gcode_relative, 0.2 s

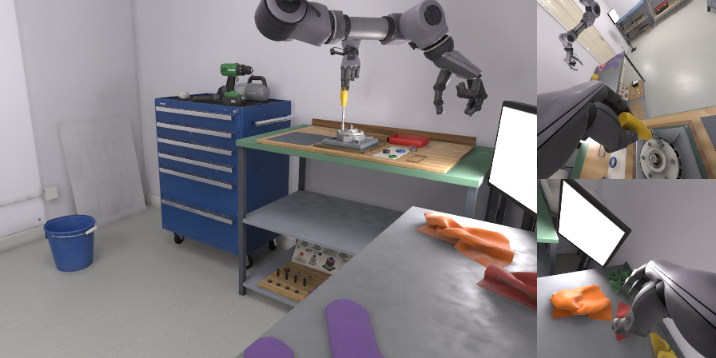R 380 -400 1121, 0 0 -100, 98 -18 0, 53, tips 15 13 124, 24 81 125, 5 81 126, -11 40 66, -27 38 59. L 384 408 1108, 1 -5 -100, 35 93 -4, 19, tips 16 -28 124, 22 -63 126, 5 -60 125, -12 -43 56, -28 -40 51. Base. Camera -215 -1330 1243, 15 95 -29, 99 -15 1

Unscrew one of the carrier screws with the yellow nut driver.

T1 G91 G1 X0.0 Y0.0 Z0.0 A0.0 B0.0 C0.0 S52.9
T2 G91 G1 X0.2 Y-0.6 Z-2.0 A0.5 B0.0 C17.8 S4.3
T2 M100 (middle) 0.0 -1.2 0.7
